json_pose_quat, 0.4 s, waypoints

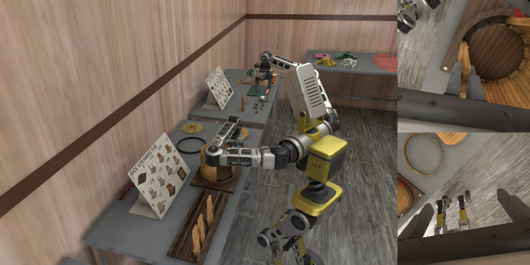R 516 -232 402, 0 0 -100, 0 -100 0, 110. L 389 166 156, 0 0 -100, 73 68 0, 10. Base. Camera -597 1200 1117, 68 -54 -50, -64 -77 -4
{"right": {"position": [0.516, -0.232, 0.402], "rotation": [0.000, -1.000, 0.000, 0.000], "gripper": 0.110}, "left": {"position": [0.389, 0.166, 0.156], "rotation": [0.001, 0.401, 0.916, 0.002], "gripper": 0.010}, "base": [0.000, 0.000, 0.000]}

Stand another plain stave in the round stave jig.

{"left": {"position": [0.389, 0.166, 0.155], "gripper": 0.034}}
